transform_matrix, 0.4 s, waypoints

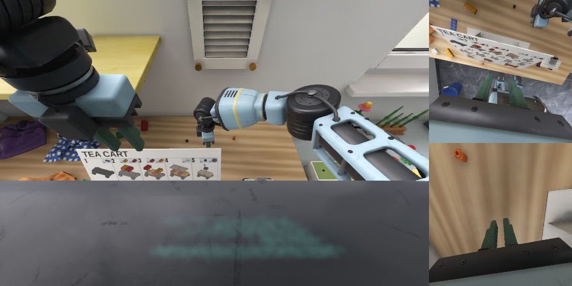R 487 30 53, 0 0 -100, -99 -12 0, 14. L 259 161 403, 0 0 -100, 0 -100 0, 35. Base. Head 0 57. Camera 117 -1 622, 55 0 -84, 0 -100 0
right matrix: 0.123 -0.992 -0.001 0.487 -0.992 -0.123 0.001 0.030 -0.001 0.001 -1.000 0.053; gripper: 0.014
left matrix: 1.000 0.004 0.000 0.259 0.004 -1.000 -0.002 0.161 0.000 0.002 -1.000 0.403; gripper: 0.035
base: 0.000 0.000 0.000
head: 0.000 0.994

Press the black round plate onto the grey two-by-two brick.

right matrix: 0.123 -0.992 -0.001 0.487 -0.992 -0.123 0.000 0.030 0.000 0.001 -1.000 0.053
left matrix: 1.000 0.004 -0.001 0.259 0.004 -1.000 -0.004 0.162 -0.001 0.004 -1.000 0.403
base: 0.029 0.060 -0.001
head: 0.002 0.992
